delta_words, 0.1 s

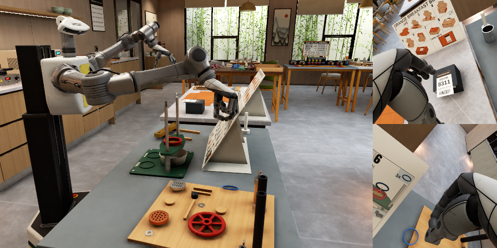R 131 265 913, -4 99 -16, 93 -2 -36, 0, tips 19 43 122, 20 57 123, 7 47 73, -11 45 65. L -136 160 1713, 0 100 -1, -99 0 -13, 104, tips 9 10 133, 25 -112 135, 6 -113 135, -11 -113 131. Base. Camera 492, 0 29 96, 100 1 0

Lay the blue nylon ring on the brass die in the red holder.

R down 2 near 4 tipaway 0t500503499i501498500m500500500r500500500 L up 1 near 5 tipaway 0 B499464500
